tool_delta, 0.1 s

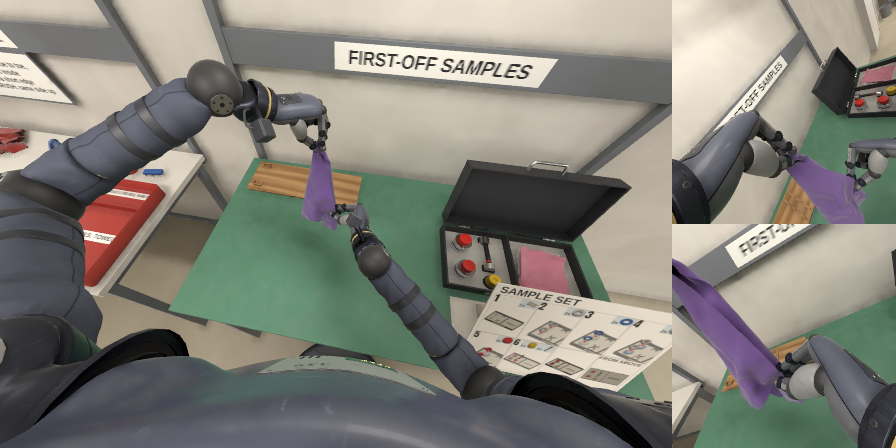R -4 536 386, -72 47 51, 57 0 82, 0, tips 16 40 125, 25 50 126, 6 46 124, -10 43 56, -22 42 51. L -35 330 423, 26 95 17, -80 31 -52, 0, tips 15 -36 125, 25 -46 124, 6 -48 125, -10 -43 56, -22 -42 51. Base. Head 6 57. Camera 1639, 0 84 54, 100 0 0

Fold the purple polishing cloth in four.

R498502497500500498500t503529486i493484492m498488493r499499500l500500500 L499502501t504468486i494510495m499513493r500500500l500500500 B500500500 E501500
